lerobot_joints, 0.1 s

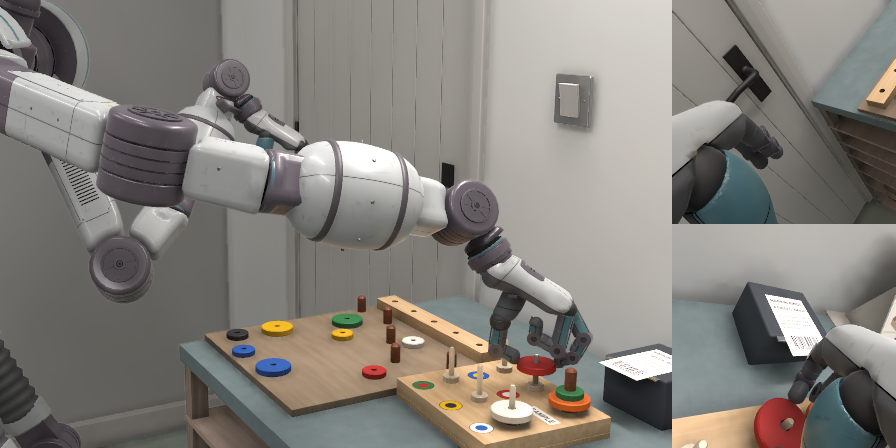R joints 97 44 -89 60 -122 50 -133, 950 -437 69, -1 -1 -100, 96 -29 -1, 30, tips 24 24 136, 24 92 136, 9 56 78. L joints 44 -23 17 139 -19 -115 -32, 561 217 207, 0 0 -100, -100 0 0, 119, tips 21 13 152, 30 -130 154, 6 -130 154. Torso joints 494. Base. Camera 634 -1710 571, 2 97 -22, 100 -2 0
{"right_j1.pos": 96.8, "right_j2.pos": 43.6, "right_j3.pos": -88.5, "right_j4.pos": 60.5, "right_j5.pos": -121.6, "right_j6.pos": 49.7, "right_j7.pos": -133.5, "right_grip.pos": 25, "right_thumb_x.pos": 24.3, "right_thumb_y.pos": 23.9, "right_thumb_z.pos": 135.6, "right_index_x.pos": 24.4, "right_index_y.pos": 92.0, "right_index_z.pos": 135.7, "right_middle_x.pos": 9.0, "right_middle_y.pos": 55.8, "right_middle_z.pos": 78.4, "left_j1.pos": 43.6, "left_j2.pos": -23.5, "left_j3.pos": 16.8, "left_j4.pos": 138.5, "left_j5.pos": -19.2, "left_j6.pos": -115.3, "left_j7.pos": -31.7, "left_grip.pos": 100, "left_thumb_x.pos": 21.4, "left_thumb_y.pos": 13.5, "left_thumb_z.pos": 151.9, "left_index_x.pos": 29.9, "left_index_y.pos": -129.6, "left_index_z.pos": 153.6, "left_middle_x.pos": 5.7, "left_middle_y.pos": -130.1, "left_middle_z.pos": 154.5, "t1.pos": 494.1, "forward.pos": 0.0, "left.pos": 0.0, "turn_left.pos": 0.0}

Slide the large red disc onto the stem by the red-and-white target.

{"right_j1.pos": 95.7, "right_j2.pos": 43.1, "right_j3.pos": -88.7, "right_j4.pos": 59.6, "right_j5.pos": -122.2, "right_j6.pos": 48.5, "right_j7.pos": -133.1, "right_grip.pos": 12, "right_thumb_x.pos": 25.6, "right_thumb_y.pos": 39.9, "right_thumb_z.pos": 131.0, "right_index_x.pos": 26.8, "right_index_y.pos": 77.1, "right_index_z.pos": 130.8, "right_middle_x.pos": 9.0, "right_middle_y.pos": 55.8, "right_middle_z.pos": 78.3, "left_j1.pos": 43.6, "left_j2.pos": -23.5, "left_j3.pos": 16.8, "left_j4.pos": 138.5, "left_j5.pos": -19.2, "left_j6.pos": -115.3, "left_j7.pos": -31.7, "left_grip.pos": 100, "left_thumb_x.pos": 21.4, "left_thumb_y.pos": 13.5, "left_thumb_z.pos": 151.9, "left_index_x.pos": 29.9, "left_index_y.pos": -129.6, "left_index_z.pos": 153.6, "left_middle_x.pos": 5.8, "left_middle_y.pos": -130.1, "left_middle_z.pos": 154.5, "t1.pos": 494.1, "forward.pos": 0.0, "left.pos": 0.0, "turn_left.pos": 0.0}
